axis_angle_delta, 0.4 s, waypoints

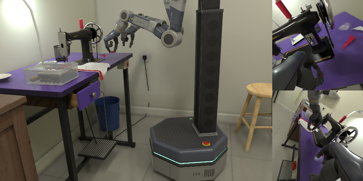R 373 -245 826, 21 21 -95, 68 67 30, 31, tips 15 15 124, 15 79 125, 6 44 74, -10 40 66, -21 39 60. L 467 -34 828, -3 -19 -98, -99 14 0, 6, tips 15 -32 125, 16 -63 126, 7 -44 66, -10 -42 59, -21 -41 54. Base. Camera 372 1487 1067, -2 -95 -32, -100 4 -5

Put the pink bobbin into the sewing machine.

right position: 0.0 0.1 0.0; gripper: 3.1; thumb: 0.0 0.0 0.0; index: 0.0 0.0 0.0; middle: 0.0 0.0 -0.1; ring: 0.0 0.0 0.0; little: 0.0 0.0 0.0
left position: 0.0 0.1 0.0; rotation: -0.76 0.65 0.00 0.1; gripper: 0.0; thumb: 0.0 -0.8 -0.2; index: 0.1 0.8 -0.2; middle: 0.0 0.0 0.0; ring: 0.1 0.0 0.0; little: 0.1 0.0 0.0
base: 1.9 11.4 -5.2
